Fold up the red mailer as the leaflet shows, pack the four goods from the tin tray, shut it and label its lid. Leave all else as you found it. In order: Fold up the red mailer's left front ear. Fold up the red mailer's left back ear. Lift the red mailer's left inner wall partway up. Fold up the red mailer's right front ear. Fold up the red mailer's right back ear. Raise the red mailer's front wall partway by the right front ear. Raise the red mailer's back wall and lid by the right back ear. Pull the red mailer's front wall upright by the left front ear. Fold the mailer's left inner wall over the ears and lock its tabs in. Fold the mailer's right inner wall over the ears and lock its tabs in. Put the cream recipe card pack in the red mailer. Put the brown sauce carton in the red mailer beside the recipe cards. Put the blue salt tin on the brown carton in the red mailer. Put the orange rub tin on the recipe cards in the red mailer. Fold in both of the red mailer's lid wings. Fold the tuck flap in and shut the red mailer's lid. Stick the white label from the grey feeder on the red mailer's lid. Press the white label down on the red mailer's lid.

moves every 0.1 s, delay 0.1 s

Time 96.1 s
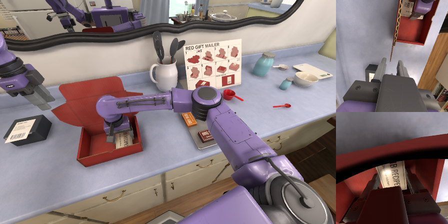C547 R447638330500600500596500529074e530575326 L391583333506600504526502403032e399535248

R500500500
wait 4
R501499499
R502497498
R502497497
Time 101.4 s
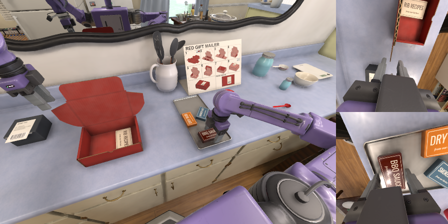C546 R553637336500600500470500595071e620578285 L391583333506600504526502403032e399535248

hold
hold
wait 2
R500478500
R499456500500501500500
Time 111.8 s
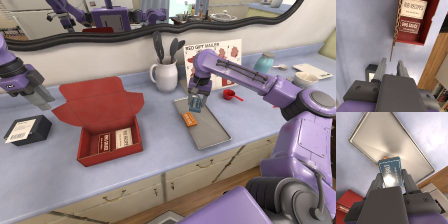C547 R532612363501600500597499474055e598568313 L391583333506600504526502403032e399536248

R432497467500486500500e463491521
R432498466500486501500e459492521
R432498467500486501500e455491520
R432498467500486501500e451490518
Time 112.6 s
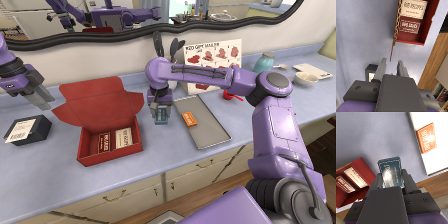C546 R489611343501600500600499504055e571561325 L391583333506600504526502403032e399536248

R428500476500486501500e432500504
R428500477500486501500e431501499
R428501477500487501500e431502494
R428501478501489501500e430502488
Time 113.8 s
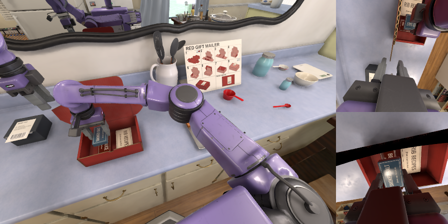C546 R428621323501600500596499529055e511567315 L392583333506600504526502403032e399536248

R500523502
R501511501500500500511
hold
hold
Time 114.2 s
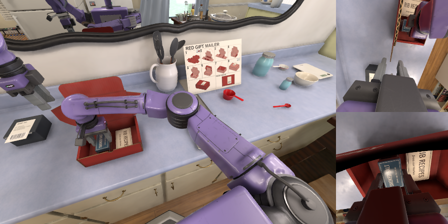C547 R426631323500600500596500529059e510572315 L391583333506600504526502403032e399536248

hold
hold
R500500500
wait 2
R500477500
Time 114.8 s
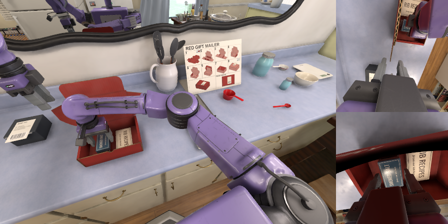C546 R427631323501600500596500529066e510572315 L391583333506600504526502403032e399536248

R503456501e504478499
R516443505e518472507
R532447509e533474516
R550464515e550478524
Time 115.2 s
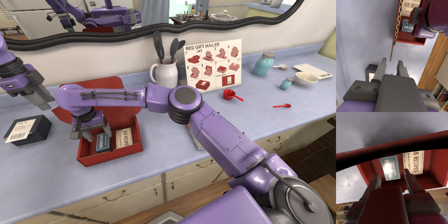C546 R429619324500600500596500529066e511567315 L392583333506600504526502403032e399536248

R562479520e561487528
R569492522e568494527
R572497522499500499503e570499523
R573499522e571500517
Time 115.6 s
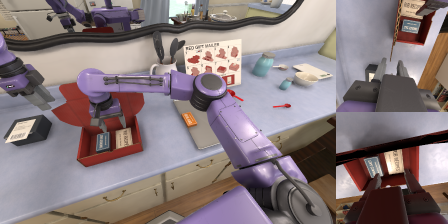C547 R444612329500600500596500529066e528562323 L391584333506600504526502403032e399536248

R573499521e571500511
R573499522500500499500e570502506
R573500523e568504501
R572501525e565507497
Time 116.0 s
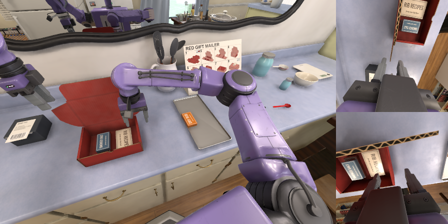C546 R469612337499600500596500529069e550562328 L391583333506600504526502403032e399536248

R572501526e565508492
R571502527e560509489
R571502528e559510485
R570503529e554512483
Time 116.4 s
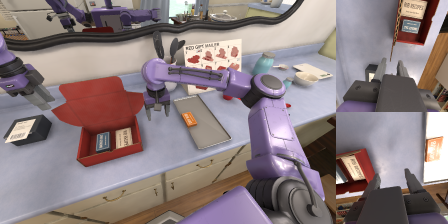C547 R491612345500600500596500529069e571564326 L391583333506600504526502403032e399536248

R570504530e550513481
R570505530
R568508529
R563521526
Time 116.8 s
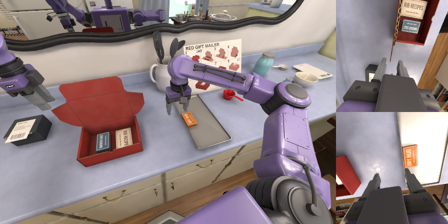C547 R513613354500600500596500529069e587568320 L391583333506600504526502403032e399536248

R554533521
R537531513
R521520507
hold
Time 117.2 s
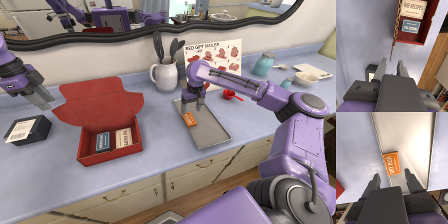C547 R529621360500600500596500529069e597572314 L391583333506600504526502403032e399536248

hold
hold
hold
R499518499
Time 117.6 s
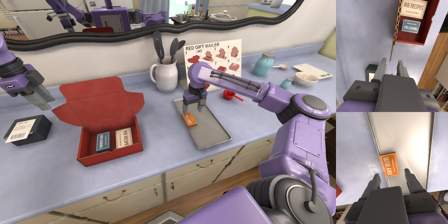C546 R530622360500600500596500529069e599573313 L391583333506600504526502403032e399536248

R497535499e499513502
R497546498
R498542499
R500528500
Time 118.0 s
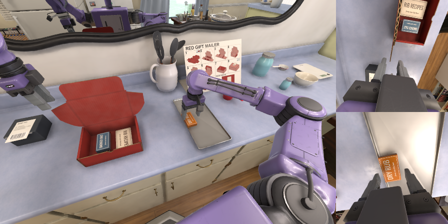C546 R529632360501600500596499529069e599575313 L391583333506600504526502403032e399536248

hold
hold
R500501499500500500473
hold
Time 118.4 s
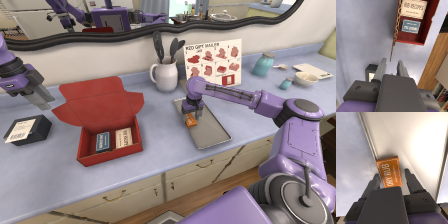C546 R529637360500600500596500529069e598577313 L391583333506600504526502403032e399536248

hold
R500500500
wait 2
R500478500
R499457500
R495438498
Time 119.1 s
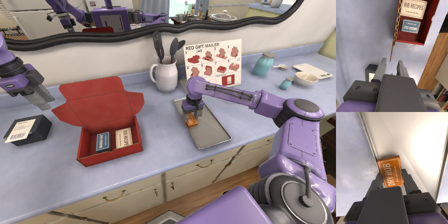C547 R529636360501600500596499529055e599577313 L391583333506600504526502403032e399536248

R488434494e492481505
R472445487e483482511
R457460481e473484517
R444477476e466485520
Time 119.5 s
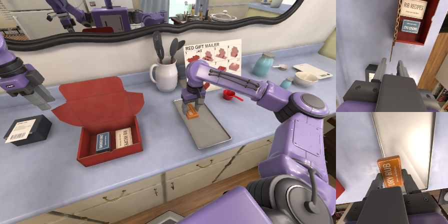C546 R526618359500600500596500529055e597572315 L391583333506600504526502403032e399536248

R438488473e461487521
R435494471e458487520
R434496471500500501500e454488519
R434497471e451489517
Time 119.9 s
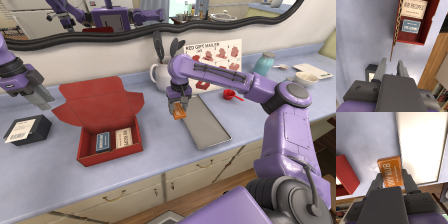C547 R508612351501600500596499529055e585567321 L391583333506600504526502403032e399536248

R434498472e447490515
R433499474e445490512
R433500475e442491509
R432501477e439494506
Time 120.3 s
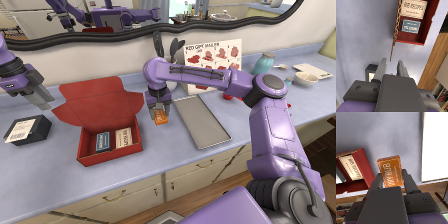C547 R488611343501600500596499529055e569563326 L391583333506600504526502403032e399536248

R432501477e437496502
R432502478e435498498
R433504478e436500494
R438516481e441507492
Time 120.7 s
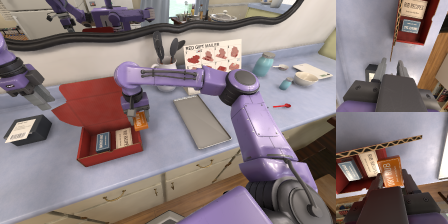C547 R469611336501600500596499529055e549561327 L391583333506600504526502403032e399536248

R447529483e450515492
R465547489e466525496
R481557494e482531500
R493553499e493528502
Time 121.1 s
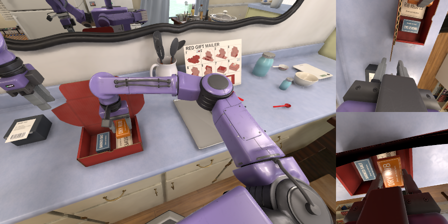C546 R449618330501600500596499529055e533564325 L392583333506600504526502403032e399536248

R499540500e500524503
R501523501e501514502
R501511500500500500511
hold
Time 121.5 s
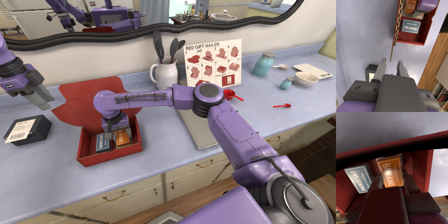C547 R447633329500600500596500529055e531573326 L391584333506600504526502403032e399536248

R500501500500500500500
hold
hold
hold
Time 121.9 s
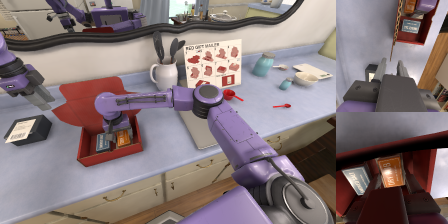C547 R447634330500600500596500529066e531573326 L391584333506600504526502403032e399536248

hold
R500478500
R501458500501498501500e502479499
R502448500502492503500e508477500
R504453500503485505497
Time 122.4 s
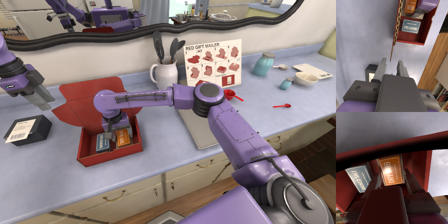C547 R447629330500600500596500530066e531570325 L391584333506600504526502403032e399536248

R507463501503479507500
R510468504504477507496
R514472504504476508500
R517474505504476508496e530503506
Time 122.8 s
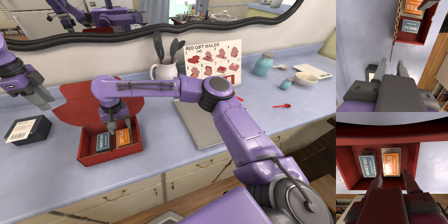C546 R449616330493600503588505547059e536566327 L391584333506600504526502403032e399536248

R520476506504476508500e533507506
R523479507504476508495e534509505
R525481508504476508500e536510504
R526482508504476508496e535512503
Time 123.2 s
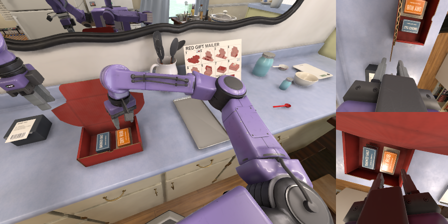C546 R454608332483599504572509568050e546567328 L391583333506600504526502403032e399536248

R526482508504476507500
R526482507504476507495
R526483507505475508500
R525483508505476508496
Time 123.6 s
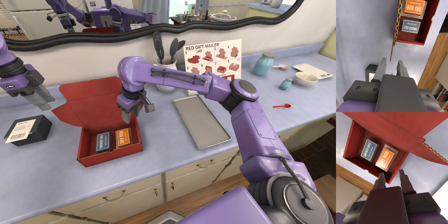C547 R462602334474597503551511585041e558571329 L391584333506600504526502403032e399536248

R525483509504476508500e531512496
R524482511504476508496e525513496
R523482514504476508500
R520483517504475508497
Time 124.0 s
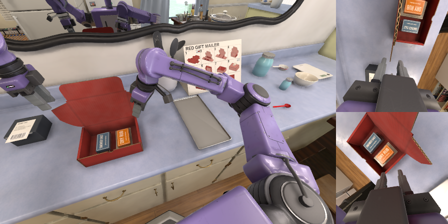C546 R470597337465594500526510596033e568574328 L391584333506600504526502403032e399536248

R516484521504476508500
R512485524504476508500
R508487527504476508500e499509500
R504488530505476508500e493507502
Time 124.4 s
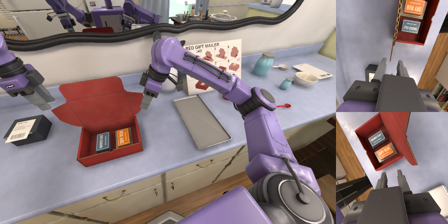C546 R476591343457590494499507600030e573577327 L391583333506600504526502403032e399536248

R502487536504479506500e484504504
R500486540503484505500e479500505
R500489532502490503500
R499494519
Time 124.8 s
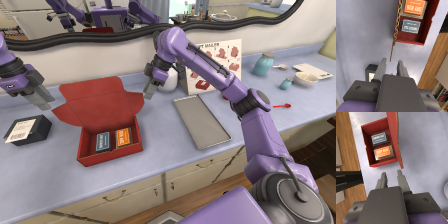C547 R477587353453587486475502597030e569579328 L391583333506600504526502403032e399536248

hold
hold
hold
hold
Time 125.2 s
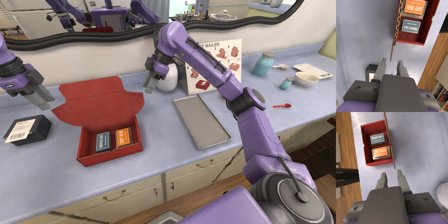C547 R477585358453587485471500596030e566578328 L391583333506600504526502403032e399536248

R489519500502500501500 L500521499500498500500
R479536499503499501500 L501539497500495500500
R476542497 L501545497
R480533497e491520500 L500535498
